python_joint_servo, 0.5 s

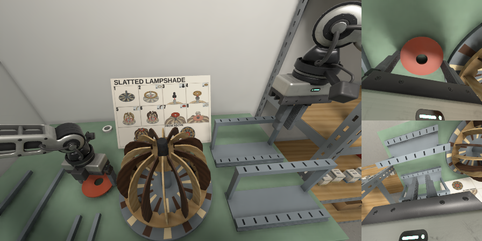R joints 113 54 -100 106 -75 95 -136, 420 -240 273, 1 0 -100, -13 99 0, 20. L joints 94 62 -122 109 -99 62 48, 386 301 30, 1 0 -100, -2 -100 0, 105. Torso joints 424. Base. Head 2 38. Camera 126 4 509, 78 3 -62, 4 -100 0
right.servo_j([1.979, 0.947, -1.739, 1.854, -1.301, 1.660, -2.369])
right.gripper.move(0.020)
left.servo_j([1.634, 1.088, -2.136, 1.910, -1.729, 1.081, 0.836])
left.gripper.move(0.105)
torso.move(0.424)
base.move(0.000, 0.000, 0.000)
head.move(0.042, 0.669)

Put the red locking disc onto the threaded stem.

right.servo_j([1.979, 0.948, -1.739, 1.855, -1.302, 1.660, -2.369])
left.servo_j([1.674, 1.113, -2.116, 1.940, -1.704, 1.130, 0.827])
left.gripper.move(0.094)
